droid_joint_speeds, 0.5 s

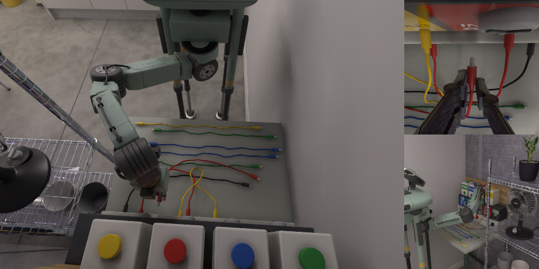R joints 59 106 -72 91 105 -104 38, 738 -93 152, 6 0 -100, -2 -100 0, 12. Torso joints 573. Base. Camera 865 54 802, -45 -4 -89, -6 100 -2

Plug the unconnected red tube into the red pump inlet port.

[-0.10, -0.03, -0.07, -0.14, -0.07, 0.03, -0.08, 1.00, 0.000, 0.000, 0.000, 0.000]
